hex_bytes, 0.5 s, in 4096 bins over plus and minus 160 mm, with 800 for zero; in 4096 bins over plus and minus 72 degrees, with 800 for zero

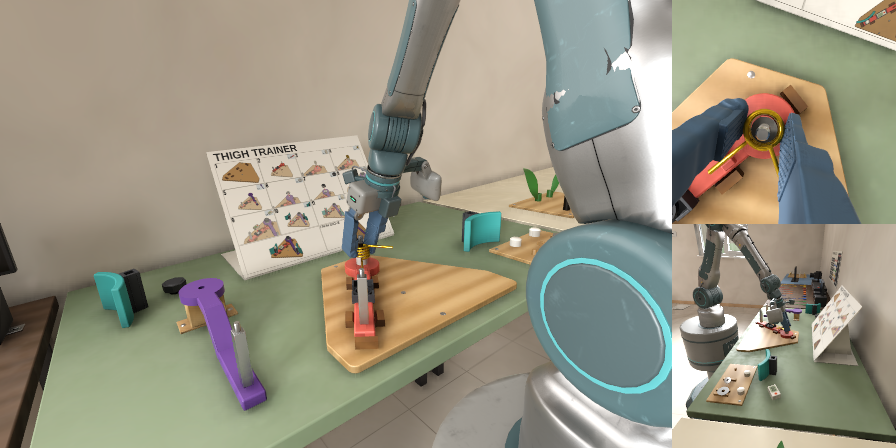R 46 259 675, -20 93 30, 84 0 54, 34. Base. Camera 321, -2 29 96, 100 7 0

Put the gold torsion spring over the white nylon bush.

7CA7FE87B800800800BAC800800800
